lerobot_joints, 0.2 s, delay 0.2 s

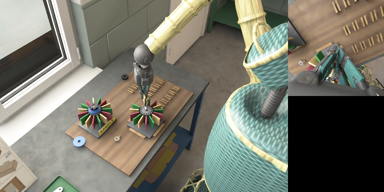R joints 148 17 40 122 -44 -49 105, 572 -19 149, 1 1 -100, -69 -73 -1, 6. Torso joints 446. Camera 59 681 1046, 40 -56 -73, -81 -59 0
{"j1.pos": 147.9, "j2.pos": 16.6, "j3.pos": 40.1, "j4.pos": 121.7, "j5.pos": -44.1, "j6.pos": -49.5, "j7.pos": 105.2, "grip.pos": 5, "t1.pos": 446.4}

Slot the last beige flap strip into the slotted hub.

{"j1.pos": 147.7, "j2.pos": 16.4, "j3.pos": 39.8, "j4.pos": 121.8, "j5.pos": -44.3, "j6.pos": -48.9, "j7.pos": 105.3, "grip.pos": 0, "t1.pos": 446.4}
